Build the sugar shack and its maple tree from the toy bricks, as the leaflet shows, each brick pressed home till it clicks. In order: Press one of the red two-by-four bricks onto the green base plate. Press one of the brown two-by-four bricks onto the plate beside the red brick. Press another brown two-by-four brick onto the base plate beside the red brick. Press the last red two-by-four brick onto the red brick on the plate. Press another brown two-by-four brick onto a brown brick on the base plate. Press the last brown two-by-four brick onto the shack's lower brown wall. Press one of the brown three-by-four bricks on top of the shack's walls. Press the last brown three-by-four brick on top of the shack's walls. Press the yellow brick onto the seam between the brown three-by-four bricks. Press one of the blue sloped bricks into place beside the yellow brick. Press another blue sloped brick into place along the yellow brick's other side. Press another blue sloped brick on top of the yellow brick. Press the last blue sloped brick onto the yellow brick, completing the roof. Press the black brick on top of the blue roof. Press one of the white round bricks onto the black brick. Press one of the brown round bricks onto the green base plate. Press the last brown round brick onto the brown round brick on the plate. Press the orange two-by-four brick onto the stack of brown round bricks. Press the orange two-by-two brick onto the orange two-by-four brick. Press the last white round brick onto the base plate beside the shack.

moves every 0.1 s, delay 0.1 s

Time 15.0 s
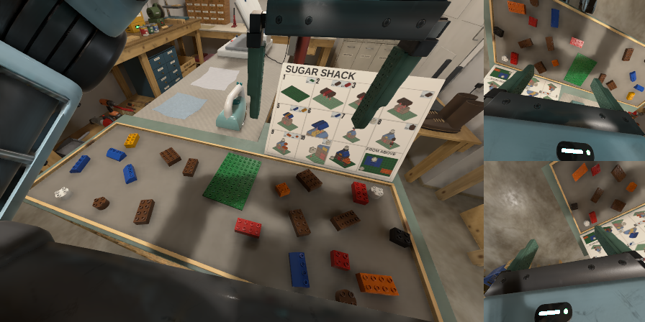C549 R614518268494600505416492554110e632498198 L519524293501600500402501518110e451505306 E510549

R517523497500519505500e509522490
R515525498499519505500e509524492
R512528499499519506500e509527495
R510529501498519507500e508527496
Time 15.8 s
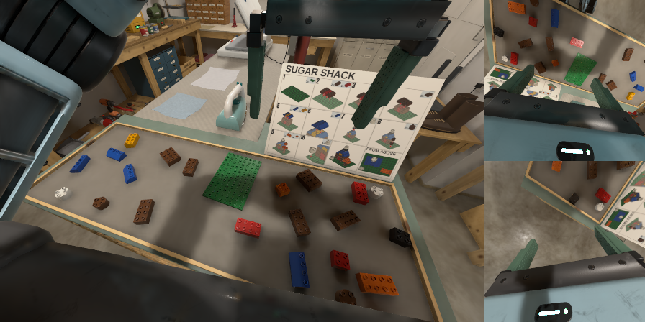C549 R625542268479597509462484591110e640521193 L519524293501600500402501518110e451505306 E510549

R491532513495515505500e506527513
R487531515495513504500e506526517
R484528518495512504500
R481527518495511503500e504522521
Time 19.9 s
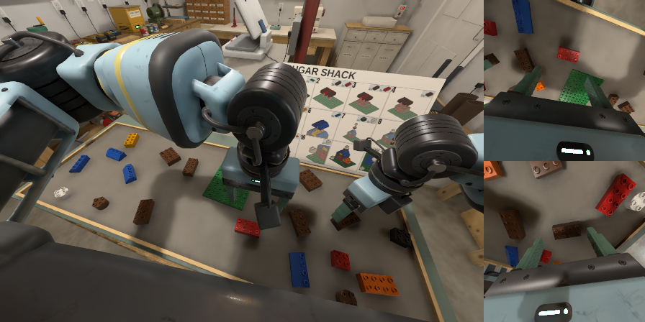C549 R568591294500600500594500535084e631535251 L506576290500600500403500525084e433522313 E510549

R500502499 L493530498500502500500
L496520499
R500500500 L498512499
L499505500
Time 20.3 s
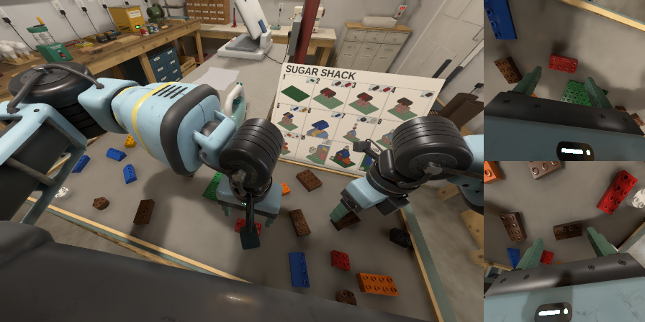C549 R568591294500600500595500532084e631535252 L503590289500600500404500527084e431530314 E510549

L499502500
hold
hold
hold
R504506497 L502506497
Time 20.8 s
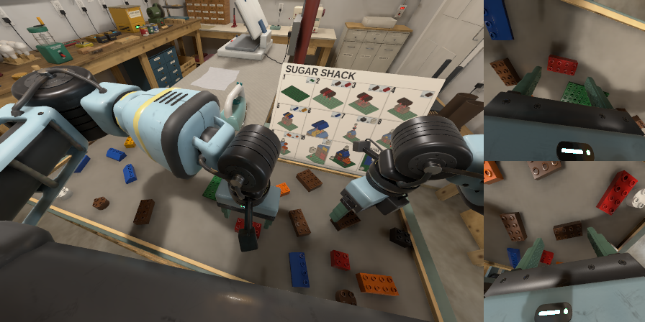C549 R567591294500600500595500532084e631535252 L503591289500600500404500527084e430531314 E510549

R508513495500501500500 L504512495
R507516496 L503514496
R503515499 L501514499
R500515500 L500516500
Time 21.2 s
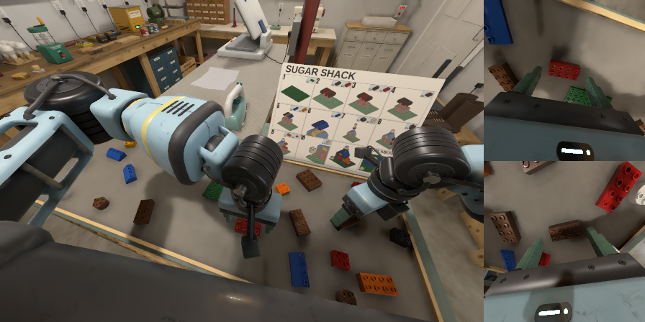C549 R570596292500600500595500531084e632537249 L504595288500600500404500527084e432534314 E510549

R499515500 L500515500
R500511500 L500510500
R500506500500500501460 L500506500500500500460
R500502500500500501460 L500503500500500500460
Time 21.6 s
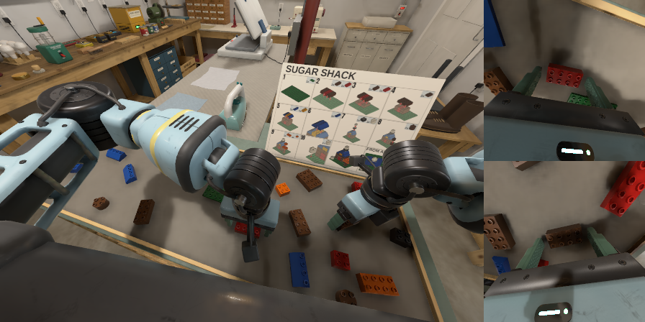C549 R570602292501600500595499531084e632540249 L504601288500600500404500527084e433537314 E510549

R500501500500500500460 L500501500500500500460
R500500500500500500460 L500500500500500500460
R500500500500500500490 L500500500500500500490
R500500500500500500490 L500500500500500500490
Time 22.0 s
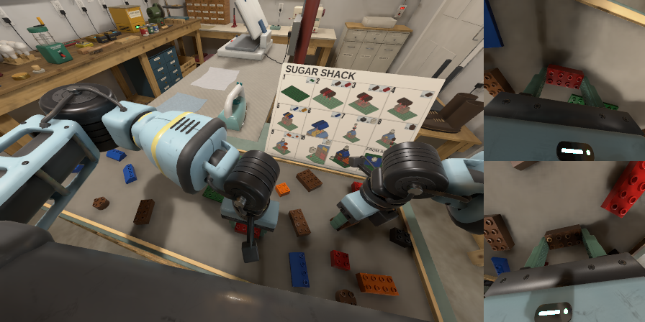C549 R570602292500600500595500531063e633541249 L504602288500600500404500527062e433538315 E510549

R500499500500500500490 L500498500500500500490
R500491500 L500491500
R498484501500501500500 L499484502
R488483505500506500500 L495482510500501500500
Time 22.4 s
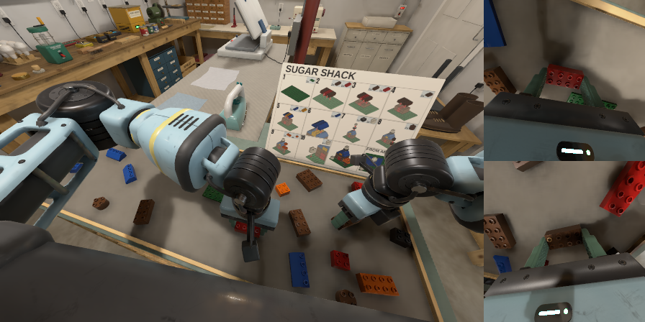C549 R570600292500600500595500531063e633540249 L504599288500600500404500527062e432537314 E510549

R477485511500513499500 L491484519
R465486517500520499500e475490536 L485487530500502500500
R457486520500525500500e468489540 L481488539500504500500
R453489521500527501500e463492540 L480489542500504500500
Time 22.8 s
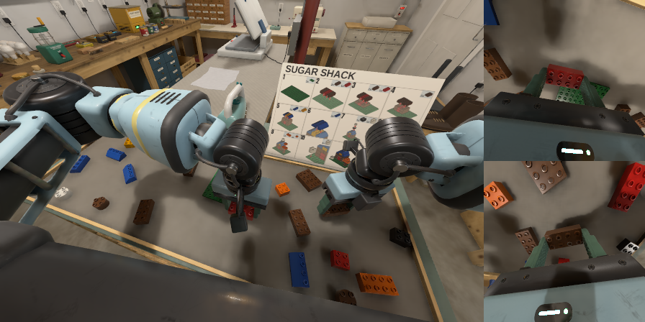C549 R558593298501600500600499508063e626537259 L499593298500600500405500530062e425533314 E510549

R453493521500527501500 L480492542500503500500
R461498517500523500500 L481496539500503500500
R471500513500517500500 L484498535500503500500e486497496
R481501508500511501500 L488500526501502501500
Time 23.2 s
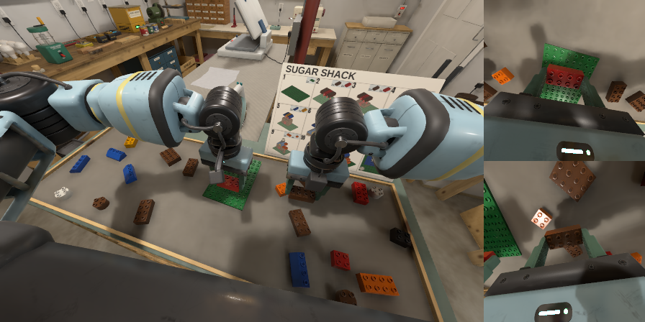C549 R540590307501600500596499471063e610534275 L491590316501600499406501535062e414532311 E510549

R490501505501506501500 L492501517501502501500
R496501502501503500500 L496503508
L499504502
R500500500 L500503500
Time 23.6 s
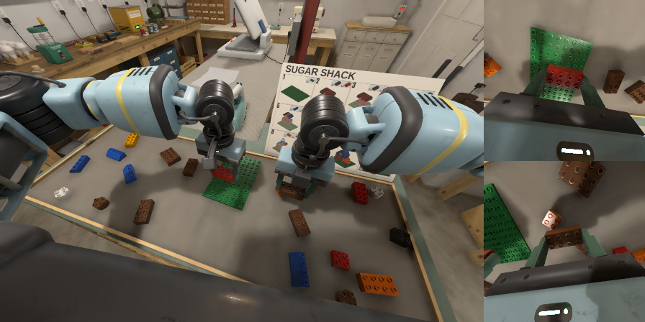C549 R535591309500600500593500463063e605534279 L487590322500600500407500537062e412532311 E510549

hold
hold
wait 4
L500513500
L500524500
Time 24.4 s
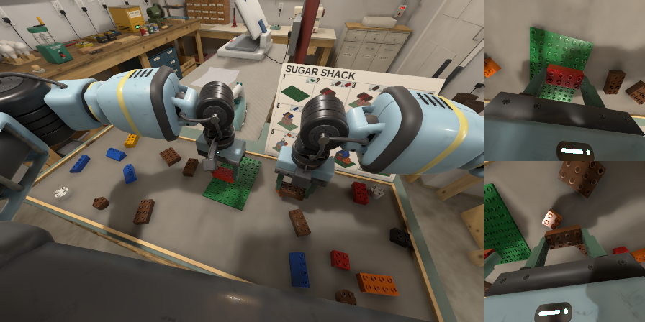C549 R535591309500600500593500463063e605534279 L488591322500600500407500537062e412532311 E510549

L500521500
L500512501
L501505501
L501503501
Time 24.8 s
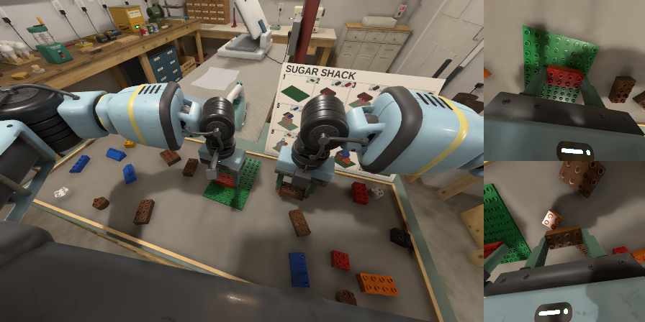C549 R535591309500600500593500463063e605534278 L488599322500600500407500537062e412537311 E510549

L499502500
L498502500
L498501498
L499502497
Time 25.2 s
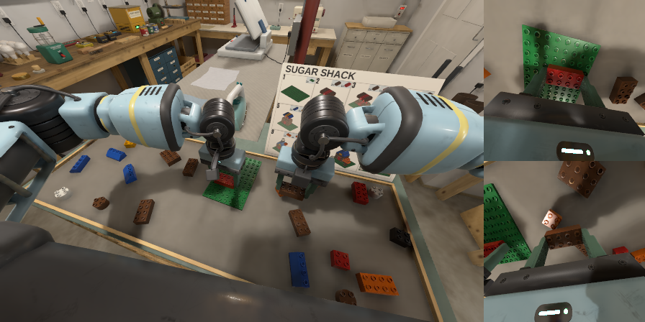C549 R535591309500600500593500463063e605534279 L488599323500600500407500537062e412537311 E510549

L501501499
L502501500
L502501501
L500502502
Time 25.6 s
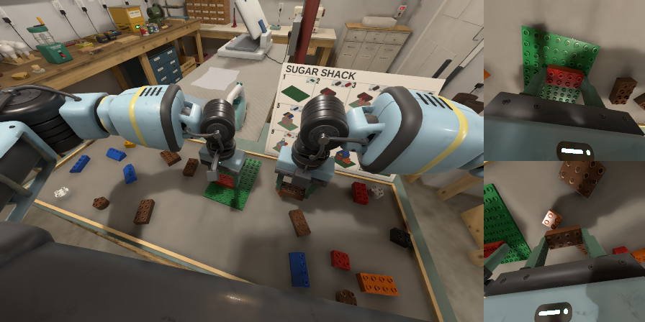C549 R535591309500600500593500463063e605534279 L488600322499600500407499537062e412537311 E510549

L500507502
L500513501
L500516501
L500516501
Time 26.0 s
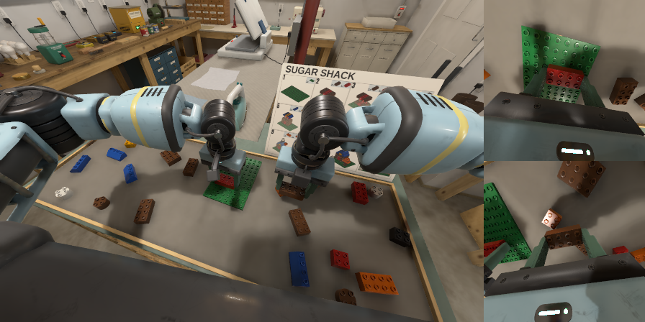C549 R535591309500600500593500463063e605535279 L488600323500600500407500537062e412538312 E510549

hold
L500513501
L499507501
L499502500
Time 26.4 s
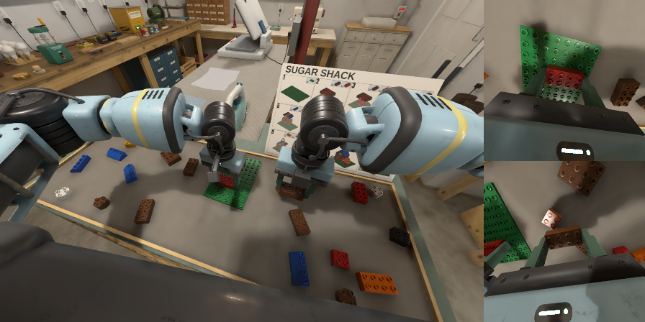C549 R535591309500600500593500463063e605535279 L488601323500600501407500537063e412538312 E510549

L499500500
hold
hold
L500500500
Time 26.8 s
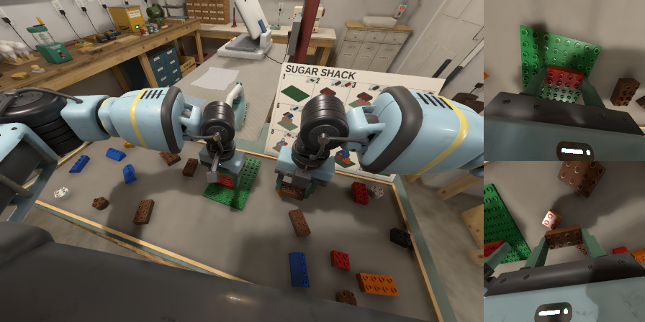C549 R535591309500600500593500463063e605534279 L488601322500600501407500537062e412538311 E510549

L500500500500500500514
hold
hold
hold
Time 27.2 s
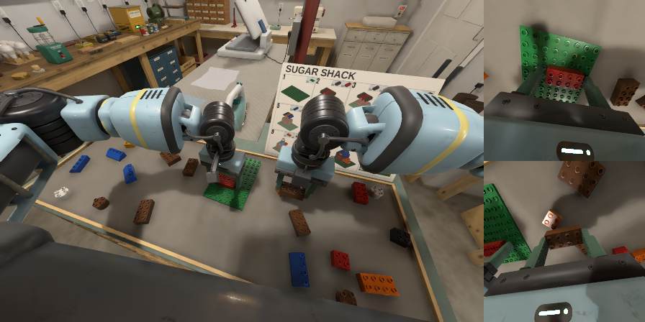C549 R535591309500600500593500463063e605534279 L488601322500600501407500537076e412538311 E510549

L500498500
R498500501 L500486500
R495499502 L499474500500498500507
R493497503 L492479501500492500500
R491497504 L484490502499486500500e487491495
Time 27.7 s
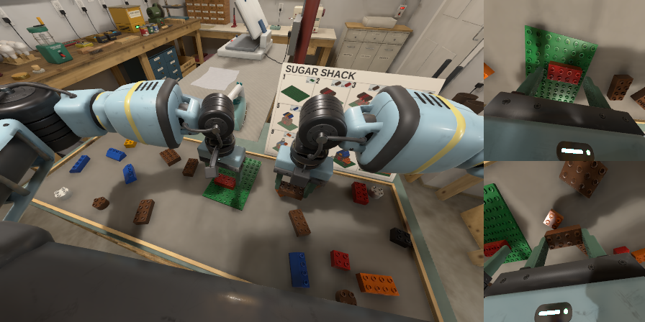C549 R534591309500600500593500463063e604534279 L487595322500600501407500536077e411535311 E510549

R489497506 L477494504499479500500
R487496507 L473494505500474500500
R485496507 L471495504500473500500
R484497507 L470496504500472500500
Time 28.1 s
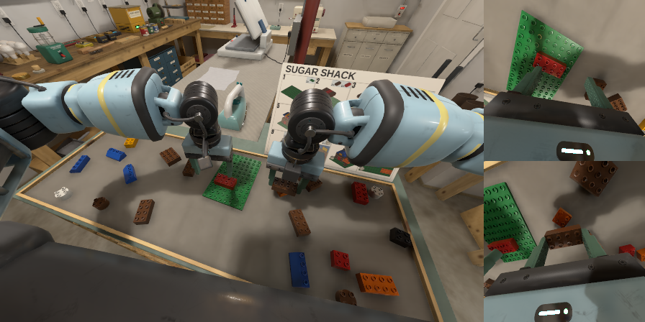C549 R530589312500600500593500463063e600534282 L478591324500600500400500506083e403533308 E510549

R482497508 L470497505500472500500
R480496510 L470497505500472500500
R478497511 L470498504500472500500
R476498511 L471499504500473500500e479496485
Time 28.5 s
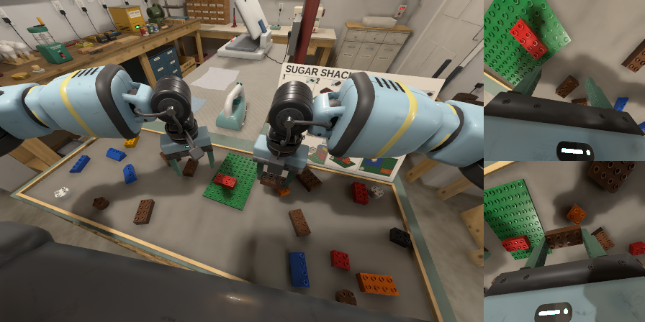C549 R522587316500600500593500463063e592533286 L465590326500600500407500464083e392533302 E510549

R474499512 L471500505500473500500e480498485
R472500513 L470501505500472500500e480501484
R470502514 L470503504500472500500
R468503516 L471503504500473501500
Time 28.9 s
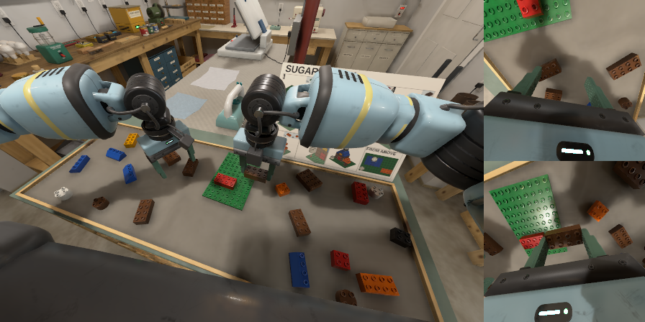C549 R510587321500600500593499463063e580533290 L452589328501600500430500428083e382532295 E510549

R467506516 L471505504500473501500
R468507515 L471504505500473500500
R474507512 L475504504500477500500
R483505508 L481504503500482500500
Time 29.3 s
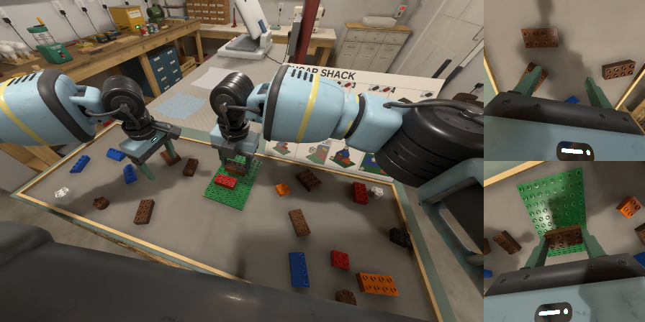C549 R496589328500600500593499463063e563534292 L439591330500600500466500406083e374534288 E510549

R492504504 L488503502500488500500
R498504501500500501500 L493501501500494500500
R500503500 L497500500500498500500
hold
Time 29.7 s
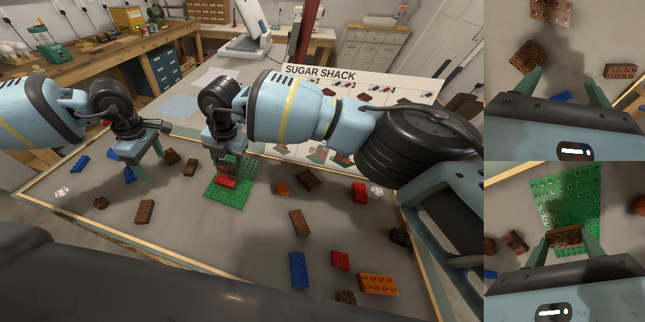C549 R492591330500600500593500463063e558536292 L432592331501600500485500401083e371535284 E510549

R500501500
hold
hold
hold
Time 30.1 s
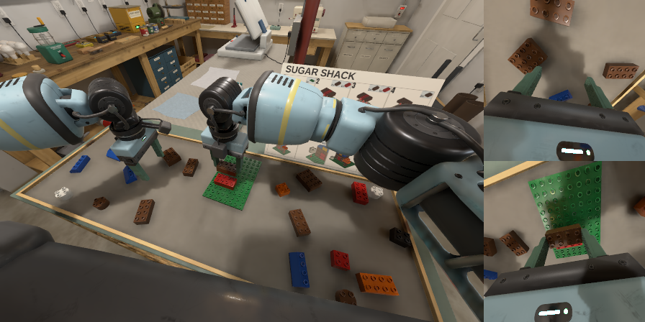C549 R492592330500600500593500463063e558536292 L432592331501600500486500401083e371535284 E510549

hold
R503502502501501499500
R504506504
R503510503501501500500
R501513501
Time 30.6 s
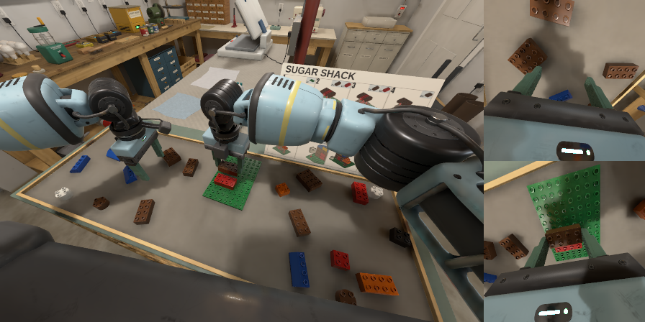C549 R493594332501600501593500462063e558537292 L432592331501600500486500401083e371535284 E510549

R500512499
R499509498
R498506498
R498504499
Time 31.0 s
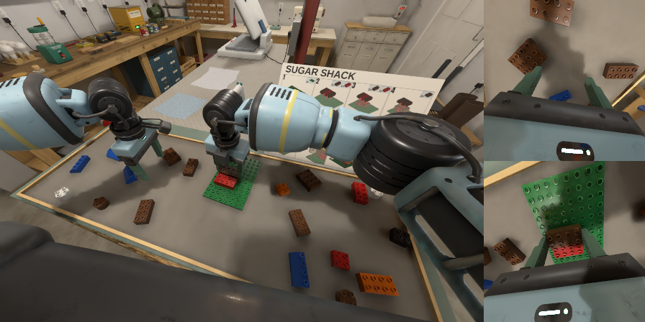C549 R493598331501600501592500462063e559539292 L432592331501600500486500401083e371535284 E510549

R500502499
R502502499
R502508500
R500513501
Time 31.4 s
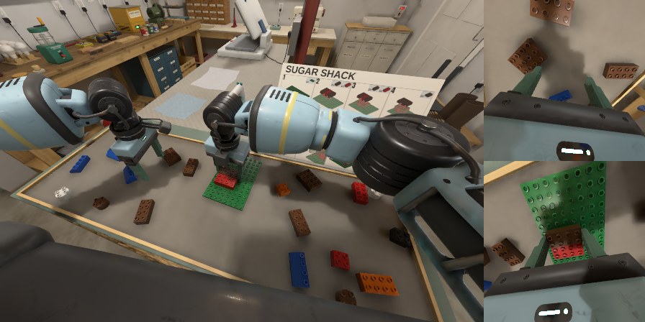C549 R493599331500600502592500462063e559540292 L432592331501600500486500401083e371535284 E510549

R500515501
R500515501
R500515501 L500501502
R500514501
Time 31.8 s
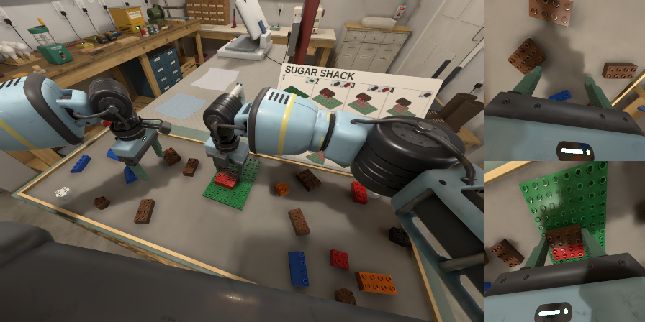C549 R493600332500600502592500462063e558541293 L432593331500600500486500401083e371535285 E510549

R500507501
R500501500
R500500500
hold
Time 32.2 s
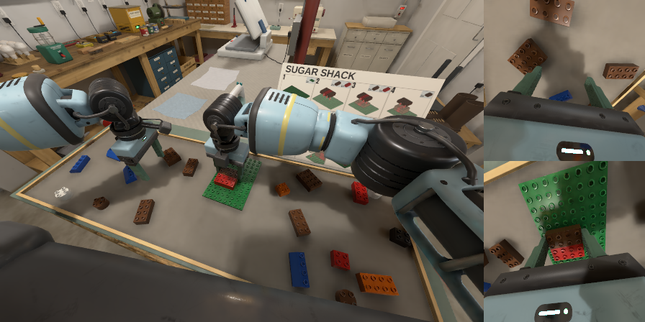C549 R493600331501600502592500462063e559540292 L432593331501600500486500401083e371535284 E510549

hold
hold
R500500500499500500514
hold
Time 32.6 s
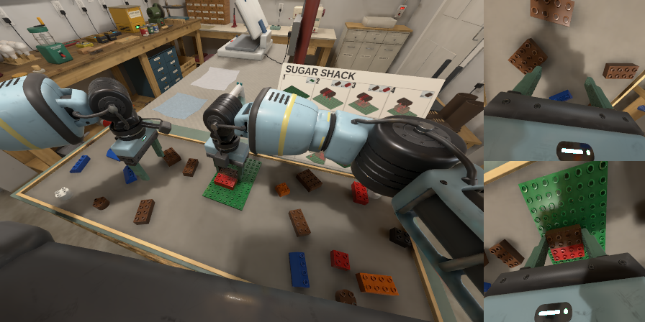C549 R493600331501600502592500462063e559540292 L432592331501600500486500401083e371535284 E510549

R500500500500500500500
hold
hold
R501491500 L508499502
